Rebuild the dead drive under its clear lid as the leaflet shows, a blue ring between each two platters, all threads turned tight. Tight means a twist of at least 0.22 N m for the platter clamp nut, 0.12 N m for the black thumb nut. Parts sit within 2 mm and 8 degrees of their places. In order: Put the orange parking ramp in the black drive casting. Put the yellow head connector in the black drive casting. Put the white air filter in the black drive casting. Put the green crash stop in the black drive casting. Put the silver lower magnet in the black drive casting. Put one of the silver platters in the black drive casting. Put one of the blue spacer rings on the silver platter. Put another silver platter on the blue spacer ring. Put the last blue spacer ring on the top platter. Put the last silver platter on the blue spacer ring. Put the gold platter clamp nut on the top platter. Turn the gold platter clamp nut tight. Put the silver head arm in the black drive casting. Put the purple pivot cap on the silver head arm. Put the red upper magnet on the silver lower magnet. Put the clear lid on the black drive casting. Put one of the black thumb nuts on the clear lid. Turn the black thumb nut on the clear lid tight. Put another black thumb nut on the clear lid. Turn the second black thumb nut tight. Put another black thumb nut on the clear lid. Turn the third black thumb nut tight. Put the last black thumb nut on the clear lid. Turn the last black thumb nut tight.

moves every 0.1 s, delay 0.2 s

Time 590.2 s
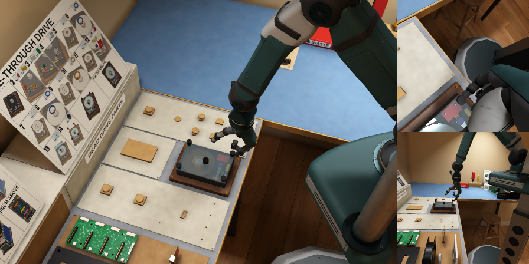C552 R517768445443580517577560477048t515504624i515589625m507544574e554627422

R501500499500456500500i500494500
R500500499500443500500i501497500
R500500499500441501500i501499500
R500500499500440501500i502500500
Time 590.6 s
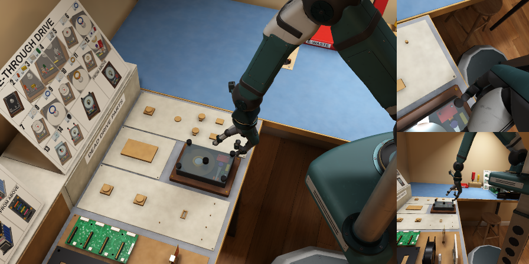C552 R518768443441580488579560515045t515504624i514584626m507544574e555627424

R500500499500440500500i501501500
R500500499500440500500i501502500
R501500499500440500500i501502500
R502500499500440500500i501503500
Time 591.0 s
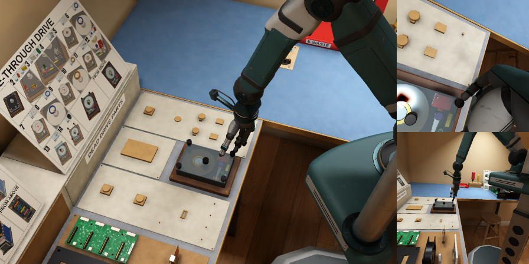C552 R519768441470580448540560569046t515504624i515586626m507544574e556628427

R502500499500441500500i500503500
R502500500500441500500i499503500
R502500500500441500500
R502499501500440500500
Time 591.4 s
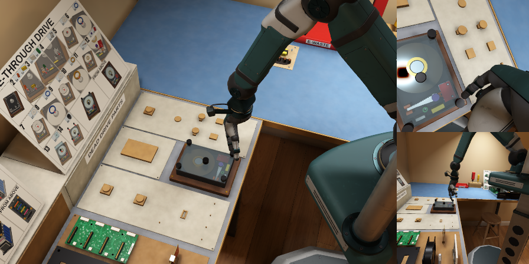C552 R521768441519580443475560576048t515504624i516589626m507544574e555629428

R502500501500440500500
R501500501500440500500
R501500501500441500500
R500500502500441500500
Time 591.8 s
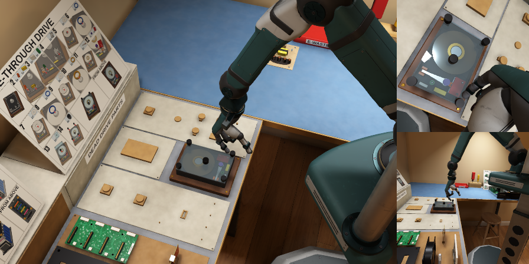C552 R523768443555580476427560531048t515504624i515590626m507544574e553631427

R500500502500441500500
R500500502500440500500
R500499502500440500500
R499499501500440500500
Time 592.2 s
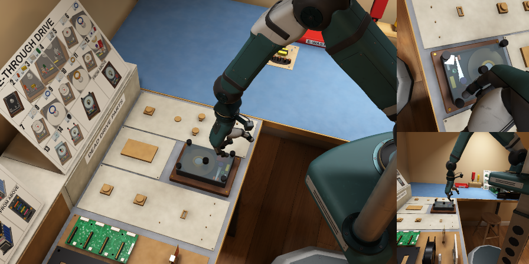C552 R523768445554580526428560466048t515504624i515590626m507544574e551631424

R499500501500441500500
R499500501500441500500
R499500501500441500500
R499500500500440500500
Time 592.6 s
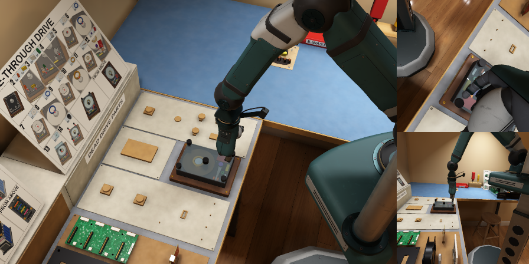C552 R521768447517580558477560423048t515504624i515590626m507544574e551629421

R499500499500441500500
R498500499500441500500
R499500499500444500500
R499500500500463500500
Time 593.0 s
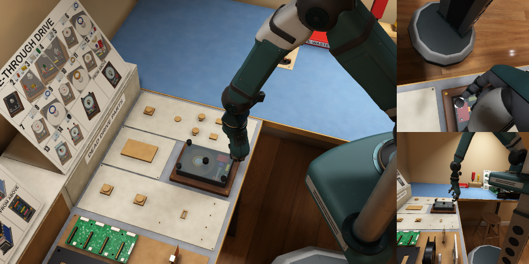C552 R519768447468580551542560432048t515504624i515590626m507544574e552628421

hold
hold
hold
R497499503
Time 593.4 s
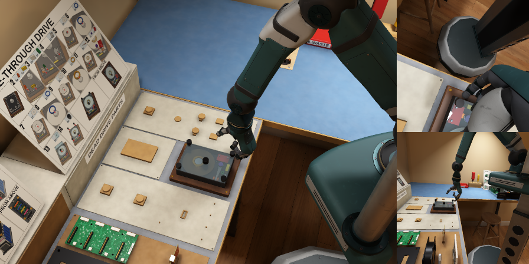C552 R518768446453580538562560449048t515504624i515590626m507544574e553627421

R494499505500504500500
R497500506500524500500
R501500505500545500500
R503501504500557500500
R504501503500560500500i500496500
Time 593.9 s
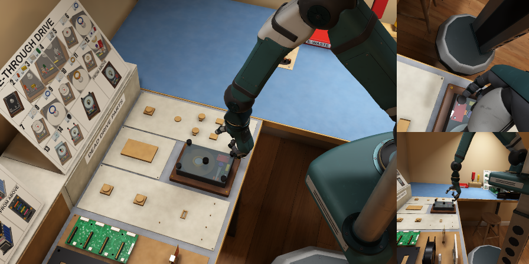C552 R518767448463580547550560437050t515504624i515593625m507544574e552628421

R505501502500561500500
R506500501501561501500i500495500
R505500499501560501500i499495500
R505500498500560500500i499494501
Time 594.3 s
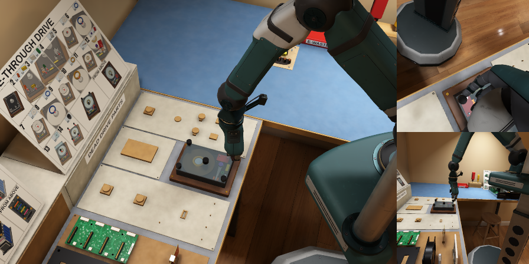C552 R522768449511580559487560421050t515504624i516593625m507544574e552630422

R504500497500561500500i499493501
R504500496500561500500i499493501
R503500496500560500500i499492501
R503500495500560500500
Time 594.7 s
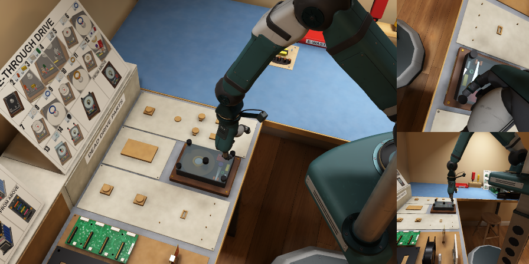C552 R525767446551580532432560458050t515504624i516593625m507544574e552630425

R502501494500561500500i499491500
R501501494500560500500
R500500495500560500500i499491500
R499500495500561500500
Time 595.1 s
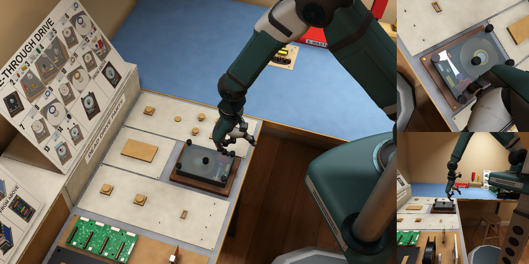C552 R525768442558580483423560522049t515504624i515592625m507544574e553630426

R498500495500561500500
R497500495500560500500
R497500496500560500500i500491501
R496500497499560499500
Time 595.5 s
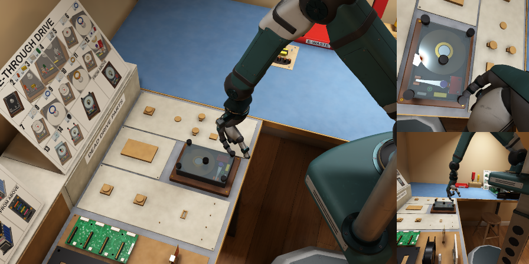C552 R522768440525580446465560572049t515504624i515591625m507544574e555629427

R496500499499560499500
R496500499499561499500
R497500500500561500500i499490501
R497500501500561500500
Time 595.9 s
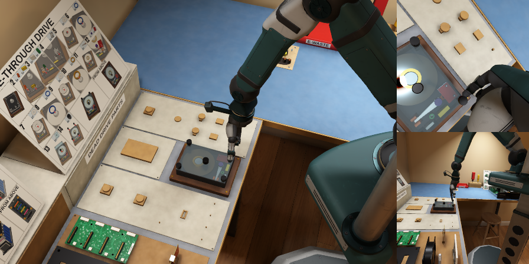C552 R518767440477580445531560574049t515504624i515592625m507544574e556627426

R497501502500560499500i499489501
R497501503499560499500i499488500
R497500504500560500500
R498500505500557500500i500489500
